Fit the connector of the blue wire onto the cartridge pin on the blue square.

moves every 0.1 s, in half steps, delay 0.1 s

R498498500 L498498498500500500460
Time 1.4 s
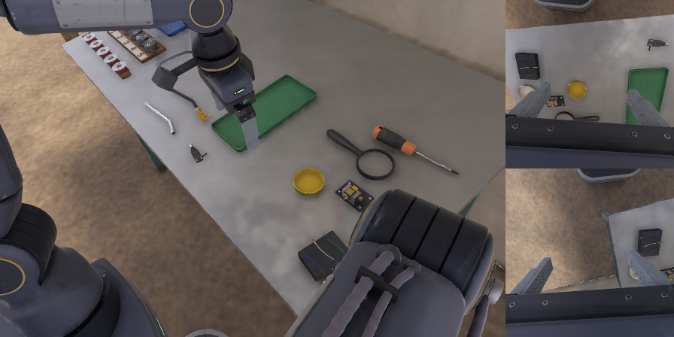C551 R519618275500600500451500587110e474534216 L476613362500600500451500587110e402534342

L503506492500492500460
L513516482500480500460
R498500498 L521524471500470500500
L523526465500466500500
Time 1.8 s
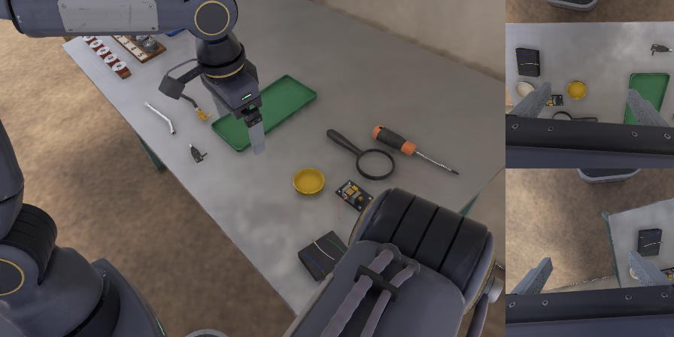C551 R519618275500600500451500587110e474534216 L478615359500600500443500582102e404534342

L524528463500464500460
L524530463500462498460
L524530463500462498460
L524528463500464500460
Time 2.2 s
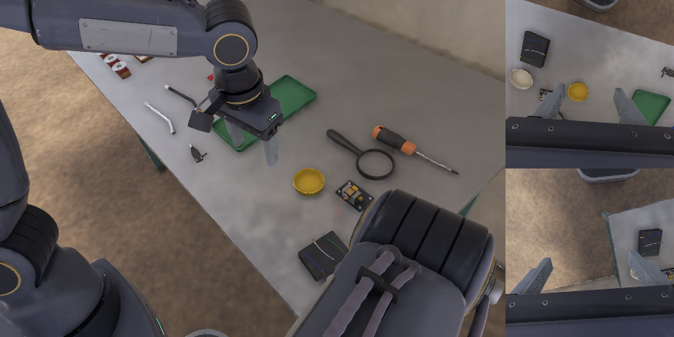C551 R519619275500600500451500587110e474534216 L483622352500600500422500563070e410535340

L524528463500462500460
L524528463500462500460
L524528463500464500464
L522530461500462498500
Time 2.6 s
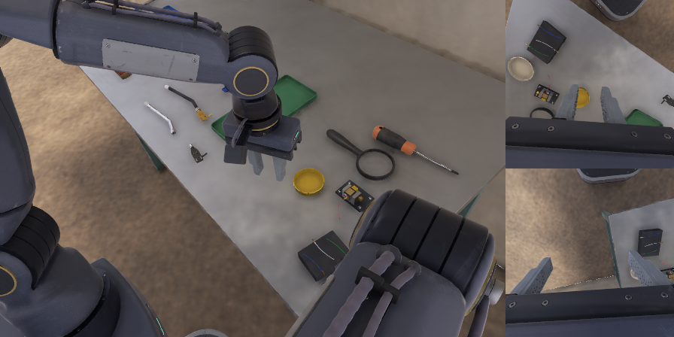C551 R519618275500600500451500587110e474534216 L489628344499600500408499539025e417536338

L522528463500462498500
L522528461500464500500
L524530461500462500500
L524530461500462498500
